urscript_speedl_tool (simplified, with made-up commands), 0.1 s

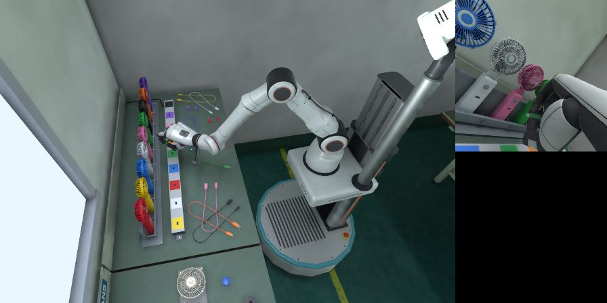R -322 1030 906, -59 75 30, -70 -66 27, 0, tips 22 53 153, 26 80 157, 9 65 89, -15 62 79, -31 59 72. Base. Camera 1137, -1 77 64, 100 1 0

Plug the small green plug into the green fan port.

speedl(in_tool([0.042, -0.038, -0.026, -0.11, 0.26, -0.60]), a=5)
rq_move(255)
set_thumb([0.000, 0.000, 0.000])
set_index([0.000, 0.000, 0.000])
set_middle([0.000, 0.000, 0.000])
set_ring([0.000, 0.000, 0.000])
set_little([0.000, 0.000, 0.000])
set_base([0.000, 0.000, 0.00])
